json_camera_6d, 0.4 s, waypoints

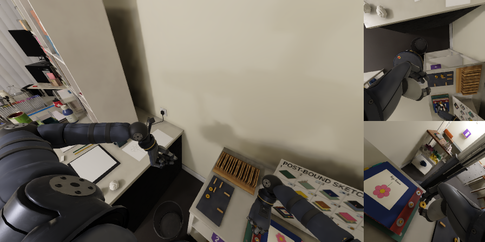R 344 479 563, 0 77 64, -48 56 -67, 14, tips 15 33 124, 23 62 126, 6 62 125, -10 42 56, -22 42 51. L -43 181 572, 87 44 24, 48 -64 -60, 17, tips 15 -31 125, 24 -62 126, 6 -63 125, -10 -40 66, -21 -39 60. Base. Camera 809, 0 -77 -64
{"right": {"position": [0.344, 0.479, 0.563], "rotation": [0.875, 0.313, -0.369, -0.484, 0.559, -0.673], "gripper": 0.014, "thumb": [0.015, 0.033, 0.124], "index": [0.023, 0.062, 0.126], "middle": [0.006, 0.062, 0.125], "ring": [-0.010, 0.042, 0.056], "little": [-0.022, 0.042, 0.051]}, "left": {"position": [-0.043, 0.181, 0.572], "rotation": [0.113, -0.635, 0.764, 0.484, -0.636, -0.600], "gripper": 0.017, "thumb": [0.015, -0.031, 0.125], "index": [0.024, -0.062, 0.126], "middle": [0.006, -0.063, 0.125], "ring": [-0.010, -0.040, 0.066], "little": [-0.021, -0.039, 0.060]}, "base": [0.000, 0.000, 0.000]}

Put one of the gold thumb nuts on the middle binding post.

{"right": {"position": [0.367, 0.487, 0.560], "rotation": [0.888, 0.293, -0.355, -0.460, 0.568, -0.682], "gripper": 0.000, "thumb": [0.015, 0.043, 0.121], "index": [0.022, 0.056, 0.124], "middle": [0.006, 0.057, 0.123], "ring": [-0.010, 0.042, 0.056], "little": [-0.021, 0.042, 0.051]}, "left": {"position": [-0.043, 0.181, 0.572], "rotation": [0.113, -0.635, 0.764, 0.484, -0.636, -0.600], "gripper": 0.016, "thumb": [0.016, -0.032, 0.124], "index": [0.024, -0.062, 0.126], "middle": [0.006, -0.064, 0.125], "ring": [-0.010, -0.040, 0.066], "little": [-0.021, -0.039, 0.060]}, "base": [0.000, 0.000, 0.000]}
